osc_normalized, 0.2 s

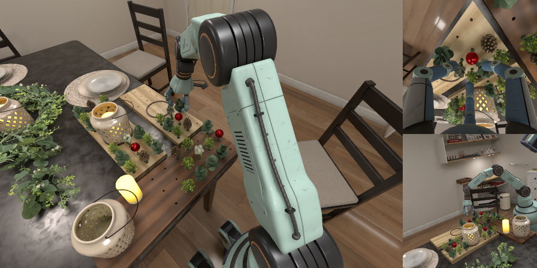R 553 -181 150, 16 11 -98, -34 94 5, 51, tips 0 -35 146, 29 17 146, -29 16 146. Base. Head -42 50. Camera 34 158 676, 48 -43 -76, -67 -74 0

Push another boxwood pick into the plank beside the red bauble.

[-0.239, 0.158, 0.010, -0.012, 0.016, 0.093, 0.20, 0.000, -0.014, 0.006, 0.020, 0.013, 0.005, -0.020, 0.013, 0.006, 0.000, 0.000, 0.000, 0.000, 0.000]
